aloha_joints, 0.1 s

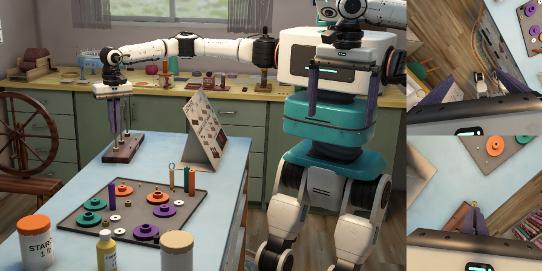R joints 92 86 -96 69 -89 87 -79, 373 -655 897, 0 0 -100, 88 -47 0, 6. L joints 122 39 -96 102 -62 99 -116, 410 161 1101, 0 0 -100, 0 -100 0, 128. Torso joints 348. Base. Camera 1489 536 1419, -77 -55 -32, -59 81 1
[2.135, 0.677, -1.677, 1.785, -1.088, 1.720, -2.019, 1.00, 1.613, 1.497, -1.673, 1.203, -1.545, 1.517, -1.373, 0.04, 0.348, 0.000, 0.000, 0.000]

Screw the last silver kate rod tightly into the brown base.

[2.135, 0.677, -1.677, 1.786, -1.088, 1.720, -2.019, 1.00, 1.604, 1.504, -1.664, 1.174, -1.544, 1.518, -1.566, 0.00, 0.348, 0.000, 0.000, 0.000]
